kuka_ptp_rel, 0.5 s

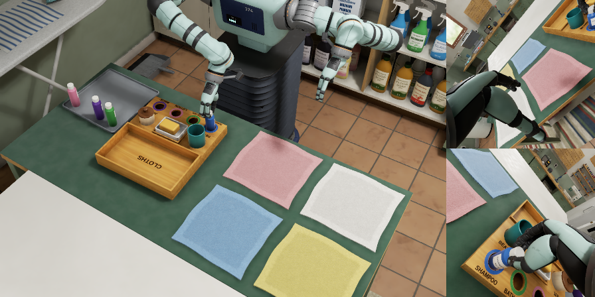R joints 117 20 -95 87 -135 85 -106, 523 110 113, 0 0 -100, 100 1 0, 15, tips 13 24 104, 18 51 105, 3 53 105. L joints -24 78 67 128 123 -105 56, 342 444 236, 0 0 -100, -100 0 0, 81, tips 13 10 103, 18 -89 104, 3 -89 105. Torso joints 192. Base. Camera 1566 830 1333, -56 -36 -74, -52 85 -2

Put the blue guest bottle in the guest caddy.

R: PTP_REL {A1 -0.56, A2 -0.27, A3 -0.39, A4 -0.02, A5 -0.51, A6 -0.39, A7 0.61}
R: GRIP(0.4)
